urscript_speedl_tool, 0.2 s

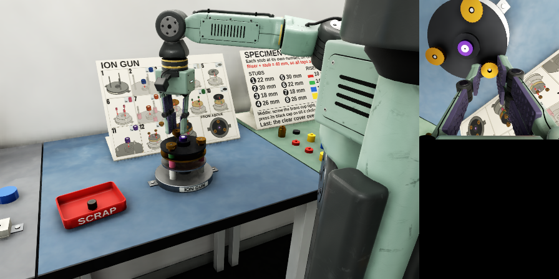R -82 288 742, 0 100 0, -94 0 34, 22. Base. Camera 418, 0 40 92, 100 -1 0

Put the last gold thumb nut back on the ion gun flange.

speedl(in_tool([-0.003, 0.003, 0.000, 0.00, -0.03, 2.06]), a=5)
rq_move(217)
set_base([0.000, 0.000, 0.00])
